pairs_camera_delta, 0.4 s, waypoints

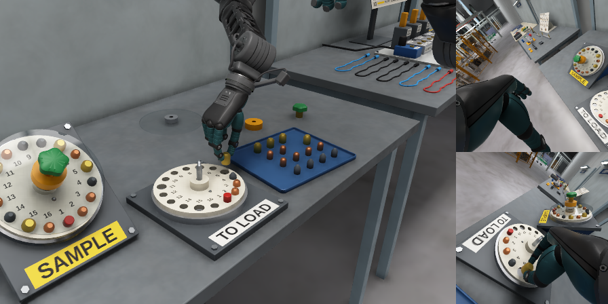R -6 3 897, -1 88 47, -67 34 -66, 7, tips 15 30 124, 16 60 125, 7 44 63, -10 42 56. L 156 -210 554, -1 89 47, 68 -34 65, 96, tips 15 12 123, 21 -106 124, 4 -106 125, -13 -107 122. Base. Camera 507, 1 -88 -47

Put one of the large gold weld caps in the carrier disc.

R: position x=-1 y=+15 z=+6 rotation rx=-0.4 ry=+1.0 rz=+0.6 grip=-7 thumb thumb_x=+1 thumb_y=+11 thumb_z=-3 index index_x=+1 index_y=-10 index_z=-3 middle middle_x=+0 middle_y=+0 middle_z=+0 ring ring_x=+0 ring_y=+1 ring_z=+0 | L: position x=+0 y=+0 z=+0 rotation rx=+0.0 ry=+0.0 rz=+0.0 | base forward=+0 left=+0 turn_left=+0.0
